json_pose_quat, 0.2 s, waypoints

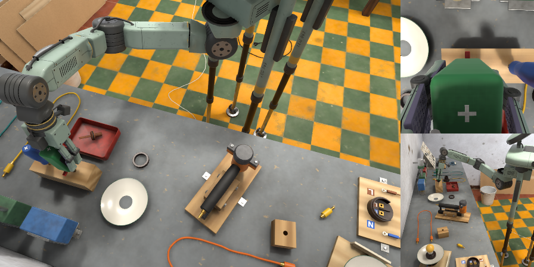R 849 6 151, 20 13 -97, 52 -85 -1, 57. Base. Camera 750 466 824, -32 -34 -89, -74 68 0
{"arm": {"position": [0.849, 0.006, 0.151], "rotation": [0.037, -0.955, -0.270, -0.117], "gripper": 0.057}, "base": [0.000, 0.000, 0.000]}

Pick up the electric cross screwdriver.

{"arm": {"gripper": 0.017}}
